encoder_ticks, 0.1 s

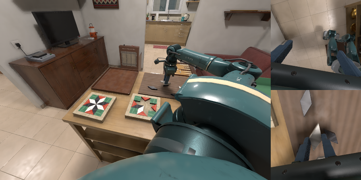R joints 108 105 -107 89 -95 90 -52, 282 -632 78, 2 -1 -100, 60 -80 2, 28. L joints 23 121 11 108 132 -112 22, 261 402 379, 0 0 -100, 0 -100 0, 110. Torso joints 371. Base. Head -50 40. Camera 84 -65 469, 49 -59 -64, -77 -64 0
3281,3243,836,3066,967,3071,1462,28,2315,3426,2172,3274,3546,777,2303,110,371,0,0,2048,1478,2504

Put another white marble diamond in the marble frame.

3260,3242,840,3181,981,3070,1604,20,2316,3426,2171,3274,3545,777,2303,110,371,0,0,2048,1478,2504
